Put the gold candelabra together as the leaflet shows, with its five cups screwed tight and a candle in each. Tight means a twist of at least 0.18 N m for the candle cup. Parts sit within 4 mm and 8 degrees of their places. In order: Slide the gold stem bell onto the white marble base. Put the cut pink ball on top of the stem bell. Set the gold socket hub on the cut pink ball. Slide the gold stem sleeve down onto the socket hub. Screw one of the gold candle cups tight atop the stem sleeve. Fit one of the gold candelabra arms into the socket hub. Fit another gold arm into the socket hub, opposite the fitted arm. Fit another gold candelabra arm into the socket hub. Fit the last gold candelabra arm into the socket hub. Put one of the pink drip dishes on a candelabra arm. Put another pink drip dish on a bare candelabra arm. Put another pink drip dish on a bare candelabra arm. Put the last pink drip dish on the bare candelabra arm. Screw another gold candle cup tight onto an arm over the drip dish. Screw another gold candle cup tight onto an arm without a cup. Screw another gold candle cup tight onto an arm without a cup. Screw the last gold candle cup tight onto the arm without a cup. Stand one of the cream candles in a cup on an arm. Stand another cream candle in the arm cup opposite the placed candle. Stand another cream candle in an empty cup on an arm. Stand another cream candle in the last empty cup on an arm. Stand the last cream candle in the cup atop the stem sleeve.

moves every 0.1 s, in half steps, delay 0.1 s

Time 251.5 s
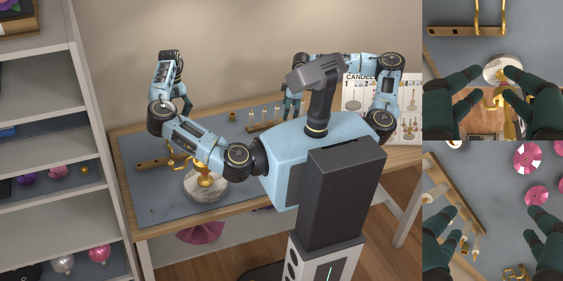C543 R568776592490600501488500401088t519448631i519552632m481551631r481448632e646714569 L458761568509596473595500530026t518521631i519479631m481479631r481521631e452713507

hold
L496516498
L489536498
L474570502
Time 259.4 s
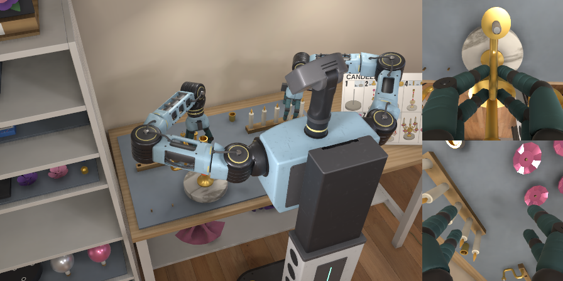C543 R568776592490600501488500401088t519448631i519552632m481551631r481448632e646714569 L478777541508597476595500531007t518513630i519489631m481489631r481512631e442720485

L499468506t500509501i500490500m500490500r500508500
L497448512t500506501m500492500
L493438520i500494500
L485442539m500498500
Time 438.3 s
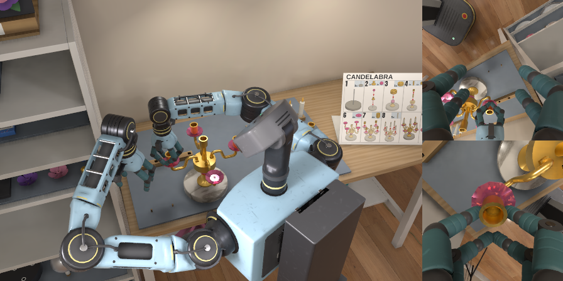C543 R450767515503600500592498461024t518481629i519521630m481506625r481495626e525715522 L435731459503599510403500524065t518540631i519459631m481460631r481540631e419705384

R491500517504632502500t500519493i500471487m500487493r500513493e490494487
R495500519504632502500t500521491i500468484m500484491r500516491e493498490
R500500520503632500500t500524490i500464481m500481488r500519488e495500494
R503500520503634500500t500526488i500461478m500478486r500522486e496498495
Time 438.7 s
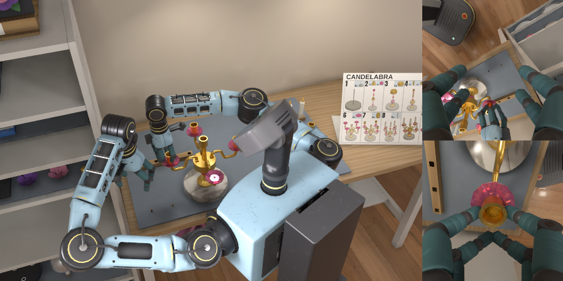C543 R448767518503600501534500406024t518481630i519520630m481506626r481495626e523714520 L435731459503599510403500524065t518540631i519459631m481460631r481540631e419705384

R507498520504634502500e501498502
R512498519504634502500e506494505
R516498518504632502500e512490509
R518498514503632500500
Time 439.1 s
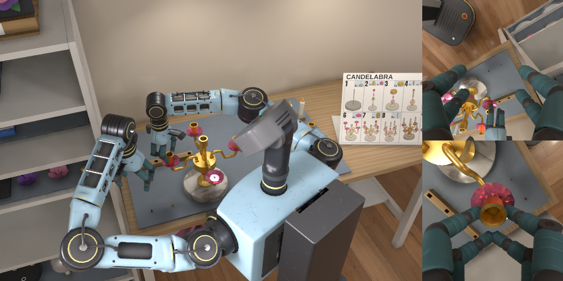C543 R448767522502600501454502411023t518481630i519520630m481505626r481495626e524713521 L435731459503599510403500524065t518540631i519459631m481460631r481540631e419705384

R523500510503632500500
R525500506503632500500
R524498502504634502500e520484513
R524498499504634502500
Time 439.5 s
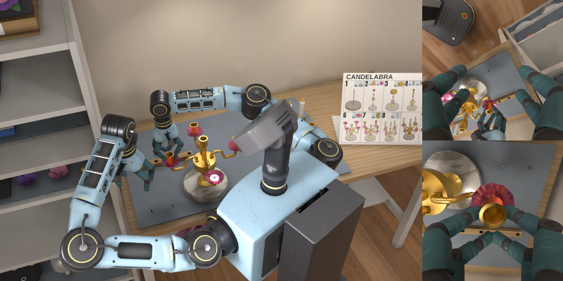C543 R451767524503600500404503473023t518481630i519520630m481505626r481495626e527712523 L434731459503599510403501524065t518540631i519459631m481460631r481540631e419705384

R524498495503634500500
R522500489503632500500e515486506
R519500485503632500500e512482503
R517500482503634500500e510480500
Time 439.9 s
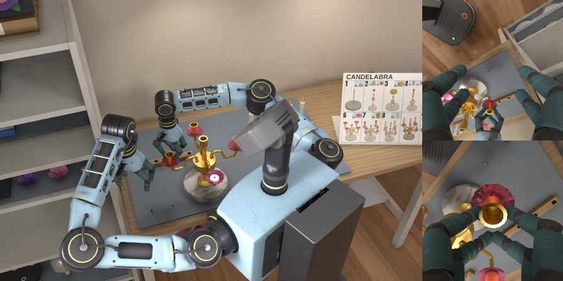C543 R455767523502600501415502553023t518481630i519520630m481505626r481495626e530709525 L435731459503599510403500524065t518540631i519459631m481460631r481540631e419705384

R513500480503634500500e505482496
R509500478503634500500e502484493
R504500479503632500500e497484490
R500500480503632500500e492486486
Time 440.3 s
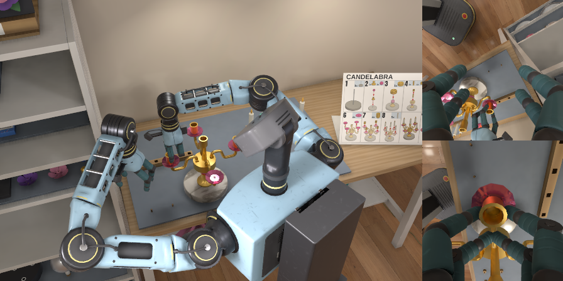C543 R457767520503600501481500598023t518481630i519520630m481505626r481495626e532705525 L435731459503599510403500524065t518540631i519459631m481460631r481540631e419705384

R495500481503632500500e489486483
R491500482504634502500e485486481
R488500484504634502500e483488478
R488500487501626502500e481490479
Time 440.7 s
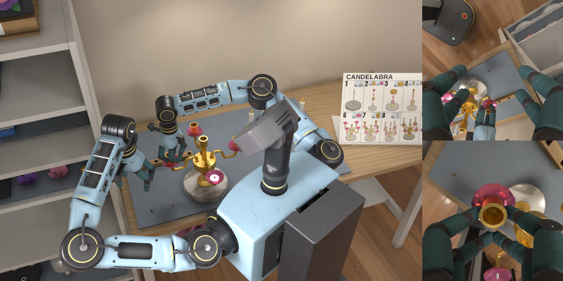C543 R456767517503600501559498580023t518481630i519520630m481505626r481495626e530702522 L435731459503599510403500524065t518540631i519459631m481460631r481540631e419705384

R491500492501588502500
Rt501525489i499461478
Ri499461478
Ri499461478
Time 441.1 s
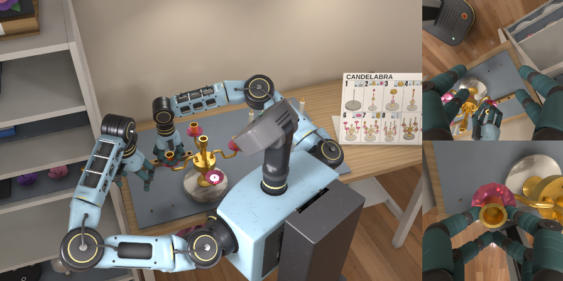C543 R454767515503600501594497534023t518481630i519520630m481505626r481495626e528700519 L434731459503599510403500524065t518540631i519459631m481460631r481540631e419705384

Ri499461478
Rt500519492i499469485m500483490r500517490
R503500500500498500500t500507498i500489496m500494497r500506497
R503500500500496500500t500499500i500501500m500501500r500499500
R504500499500490500500t500497500i500503500m500503500r500497500
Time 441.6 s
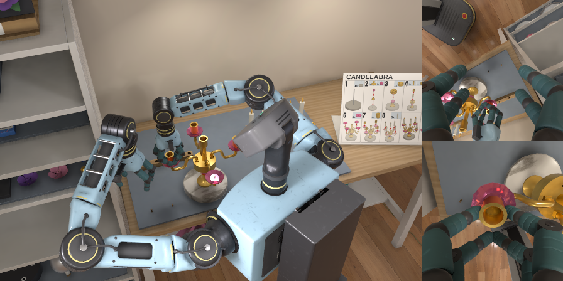C543 R454767515503600501594497534024t519481630i519521630m481505626r481495626e528700519 L435731459503599510403500524065t518540631i519459631m481460631r481540631e419705384

R506500501498482501500t500495500i500504500m500504500r500496500
R508498501498470501500
R511498504498454501500t500499500i500502500
R513498508499422498500i500501500m500508502r500492502
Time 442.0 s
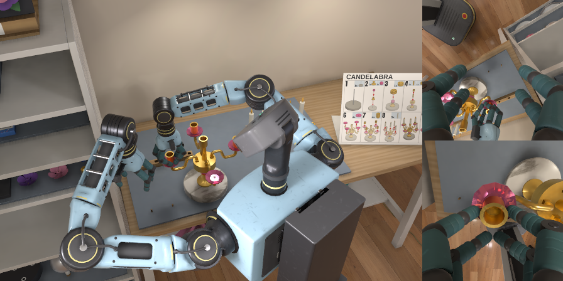C543 R454767515502600500590498543033t519476630i519525631m481509626r481491626e529700520 L434731459503599510403500524065t518540631i519459631m481460631r481540631e419705384

R516498511499392498500t500500501i500499500m500511503r500489503e511512514
R515498516497374500500t500499501m500512504r500488504e512514516
R513498518497370500500i500500501m500510503r500490503e511516517
R510498520497368500500t500499500e507520515
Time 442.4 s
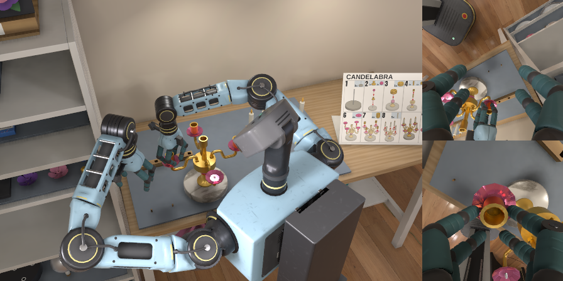C543 R456767517502600501551498586033t519476631i519525631m481518629r481482629e531702523 L434731459503599510403501524065t518540631i519459631m481460631r481540631e419705384

R506496521497368500500m500504501r500496501e502520513
R500498520497366500500e496522508
R496498521497366500500e494522505
R492500519496366498500r500499500e489522498
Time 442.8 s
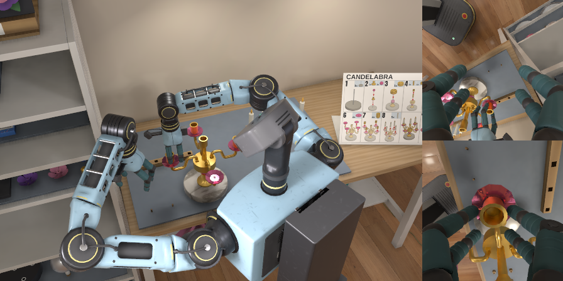C543 R457766521502600501472500596035t519475631i519526632m481524631r481476631e532705525 L435731459503599510403500524065t518540631i519459631m481460631r481540631e419705384

R489500516497368500500e485522497
R486500511497368500500e481520492
R483500508497366500500e479520489
R482498503499366498500m500501500e476518485
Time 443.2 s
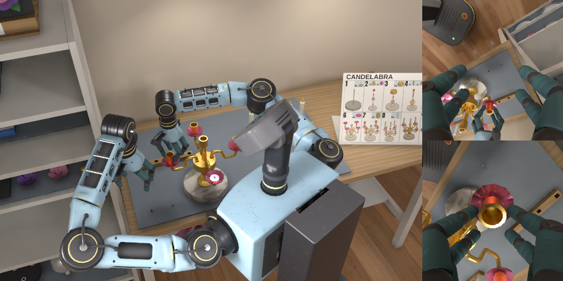C543 R454766524502600500411502545035t519475631i519526632m481525631r481475631e530709525 L434731459503599510403500524065t518540631i519459631m481460631r481540631e419705384

R483500501499366498500e475518484
R484500495497366500500e478516484
R484500492497368500500e481516485
R486498488497368500500e481512485
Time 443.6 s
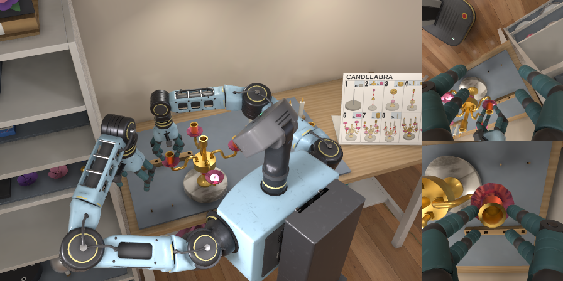C543 R451767524503600501407503464035t519475631i519526632m481525631r481475631e526712523 L434731459503599510403500524065t518540631i519459631m481460631r481540631e419705384

R489498486497374500500e483508485
R494500489498412501500
R500500493500456500500
hold
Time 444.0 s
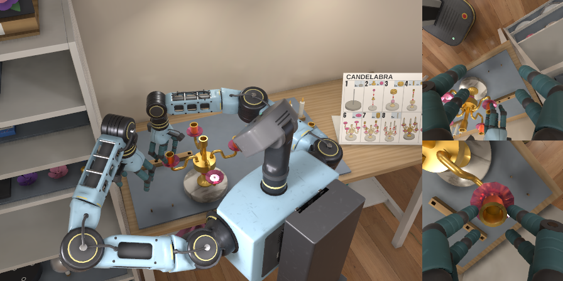C543 R448767522502600500456501410035t519475631i519526632m481526631r481475631e524713520 L434731459503599510403500524065t518540631i519459631m481460631r481540631e419705384

R504498499500498500500
hold
Rt500505500i500494499m500495500r500505500
Rt500510500m500489500r500511500
R504498499500504500500t500510500i500494499r500510500
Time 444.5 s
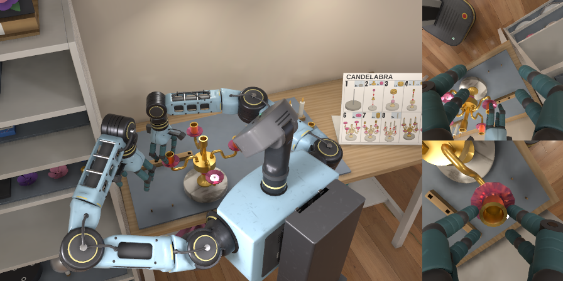C543 R448767522502600501461501408033t519476631i519525632m481525631r481475631e523713520 L435731459503599510403500524065t518540631i519459631m481460631r481540631e419705384

Rt500499500i500499500m500495500r500505500
R506500501501508502500t500501500i500498500
R507500502501524502500t500511496i500482494m500486494r500514494
R509500506501544502500t500523490i500468485m500472485r500528485
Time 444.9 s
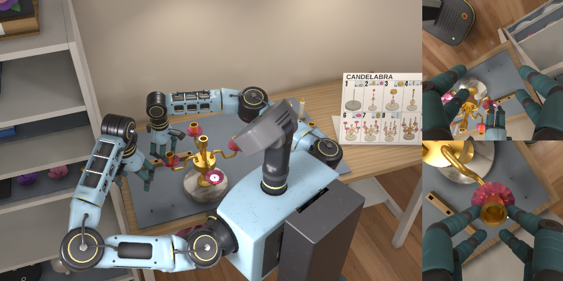C543 R448766522502600501459502409027t519479631i519523631m481516631r481484631e524713521 L435731459503599510403500524065t518540631i519459631m481460631r481540631e419705384

R512500509501572502500t500528486i500460477m500466478r500534478
R514500509501594502500i500461478m500476484r500524484
R517498509501610502500e509492508
R519498508501614502500t500525488m500477485e512488509
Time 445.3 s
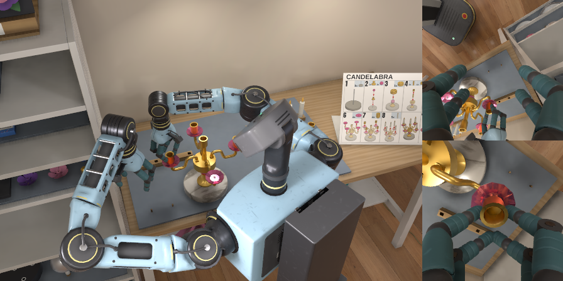C543 R449767523502600501428502431023t519482630i519521631m481505626r481495626e525713522 L435731459503599510403500524065t518540631i519459631m481460631r481540631e419705384

R519498505503610500500e513488508
R518498501503602500500e510492507
R519498498500598500500e513490508
R518498497500592500500i500462479m500478486r500522486
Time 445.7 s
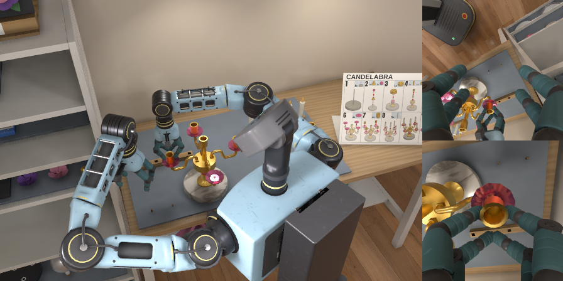C543 R452767524502600501400502492023t519482630i519521631m481505626r481495626e528711524 L435731459503599510403500524065t518540631i519459631m481460631r481540631e419705384

R513498498500564500500
hold
hold
R503500498500502500500
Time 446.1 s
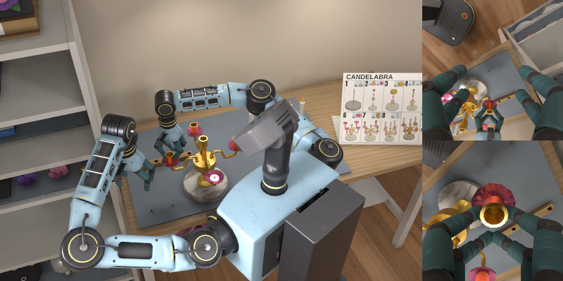C543 R454767524502600500406502534023t519482630i519521631m481505626r481495626e530709525 L435731459503599510403500524065t518540631i519459631m481460631r481540631e419705384

hold
Rt500524489i500463480
R504498499500506500500m500479486r500521486
R508498497500532500500
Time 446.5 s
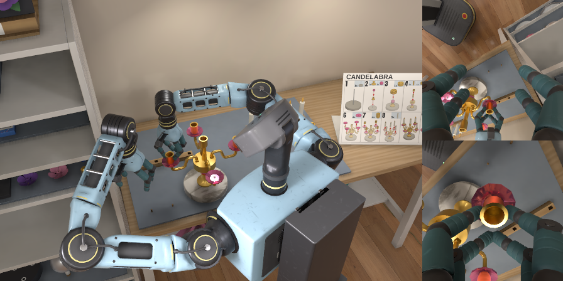C543 R454767524502600501406502535023t519482630i519521631m481505626r481495626e530709525 L435731459503599510403500524065t518540631i519459631m481460631r481540631e419705384

R511498494503564500500
R513498490503588500500e507486500
R514498489503590500500e507484500
R510498493501564502500
